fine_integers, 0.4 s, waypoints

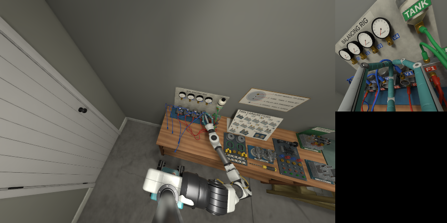R 681 -214 189, 94 30 -18, -1 -49 -87, 0, tips 0 -4 199, 10 6 201, -4 2 201. Base. Camera 39 7 1183, 49 13 -86, 25 -97 -1
68059,-21437,18896,-17875,7274,-12334,22,0,-367,19861,957,559,20054,-413,242,20078,0,0,0

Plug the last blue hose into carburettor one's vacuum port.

68644,-21234,18453,-17836,7246,-12374,4343,0,2039,18738,-2480,-1470,18168,2962,-1696,18086,4,26,1
